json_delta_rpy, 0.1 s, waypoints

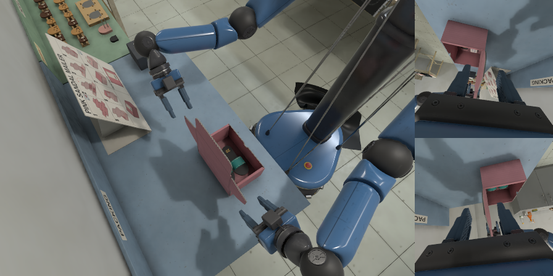R 681 -186 991, 0 73 -68, -100 0 0, 53. L 675 200 992, 3 -73 -68, 100 5 -1, 53. Base. Camera 821 230 1657, -21 -38 -90, -84 54 -3

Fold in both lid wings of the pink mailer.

{"right": {"position": {"x": 2.4, "y": 22.2, "z": -20.0}, "rotation": {"roll": 0.1, "pitch": 0.3, "yaw": -0.4}, "grip": 0.30}, "left": {"position": {"x": 6.0, "y": -27.6, "z": -20.0}, "rotation": {"roll": 0.4, "pitch": -0.1, "yaw": 0.8}, "grip": 0.29}, "base": {"forward": 0.3, "left": 0.0, "turn_left": 0.0}}
